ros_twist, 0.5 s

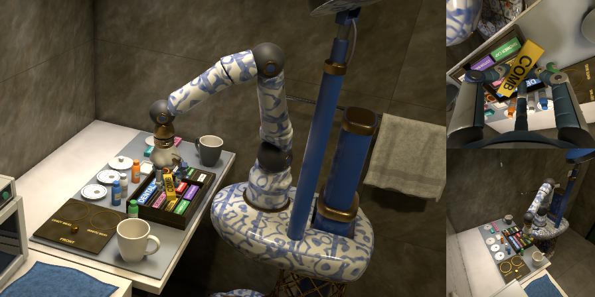R 357 159 972, -7 -7 -99, 87 48 -10, 26, tips 0 -28 147, 13 11 144, -13 11 144. Base. Camera -69 1313 1798, 19 -85 -48, -95 -28 11

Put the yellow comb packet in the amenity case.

twist: {linear: {x: 0.018, y: -0.092, z: -0.077}, angular: {x: -0.06, y: 0.09, z: -0.90}}
gripper: {position: 0.011}
thumb: {thumb_x: 0.000, thumb_y: 0.000, thumb_z: 0.000}
index: {index_x: 0.000, index_y: 0.000, index_z: 0.000}
middle: {middle_x: 0.000, middle_y: 0.000, middle_z: 0.000}
cmd_vel: {linear: {x: 0.000, y: 0.000}, angular: {z: 0.000}}
